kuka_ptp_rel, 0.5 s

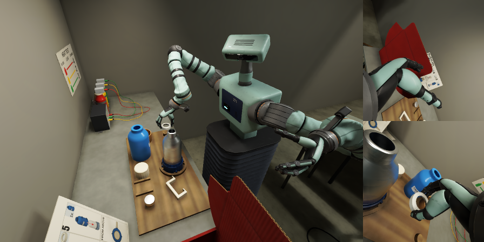R joints 127 49 -110 124 -133 77 -89, 461 -66 196, 0 0 -100, 100 -9 0, 46, tips 13 10 104, 18 68 105, 3 69 105. L joints -53 52 90 140 106 -47 137, 296 455 426, 85 -52 8, -50 -76 42, 81, tips 13 10 103, 18 -89 104, 3 -89 105. Torso joints 224. Base. Camera 639 661 707, -29 -79 -54, -94 34 1

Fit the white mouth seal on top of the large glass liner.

R: PTP_REL {A1 6.75, A2 -5.69, A3 8.68, A4 -11.43, A5 15.25, A6 -1.63, A7 -17.58}
R: GRIP(31.7)
L: PTP_REL {A1 0.01, A2 0.07, A3 -0.08, A4 -0.05, A5 -0.08, A6 0.03, A7 0.02}
